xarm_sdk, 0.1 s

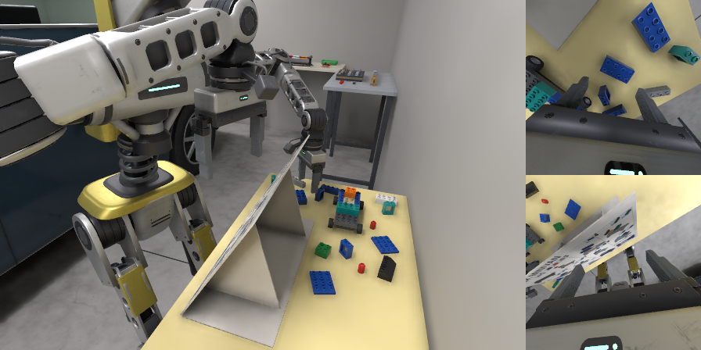R 340 -36 321, 0 0 -100, 0 -100 0, 110. L 244 403 66, 0 0 -100, -84 55 0, 84. Base. Camera 670 -374 532, -55 70 -45, 78 63 3
right.set_servo_cartesian([339.8, -35.6, 321.1, -180.0, 0.0, -0.1])
right.set_gripper_position(850)
left.set_servo_cartesian([243.6, 403.4, 65.5, -179.9, 0.1, -123.3])
left.set_gripper_position(652)
base.move(0.0, 0.0, 0.0)

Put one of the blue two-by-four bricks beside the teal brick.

left.set_servo_cartesian([233.9, 392.7, 55.5, -179.9, 0.1, -134.3])
